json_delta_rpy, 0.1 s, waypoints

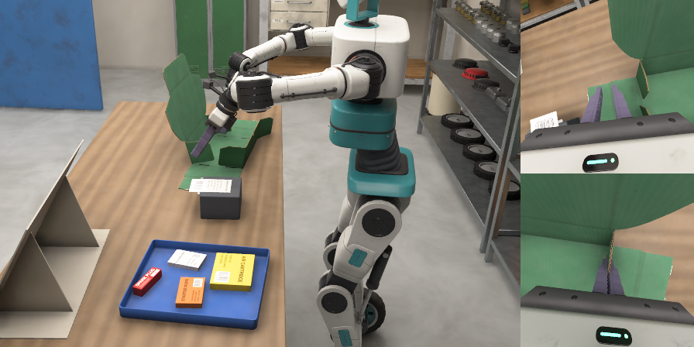R 527 -193 30, 23 -1 -97, -1 -100 0, 2. L 528 150 97, 52 3 -85, -3 -100 -5, 24. Base. Camera 58 1769 868, 15 -88 -45, -98 -18 2

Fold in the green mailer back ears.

{"right": {"position": {"x": -3.1, "y": -0.5, "z": -7.1}, "rotation": {"roll": 0.0, "pitch": -8.5, "yaw": 0.4}, "grip": 0.00}, "left": {"position": {"x": 19.5, "y": 52.2, "z": -7.6}, "rotation": {"roll": 1.7, "pitch": 10.6, "yaw": 0.0}}, "base": {"forward": -0.1, "left": 0.0, "turn_left": 0.0}}
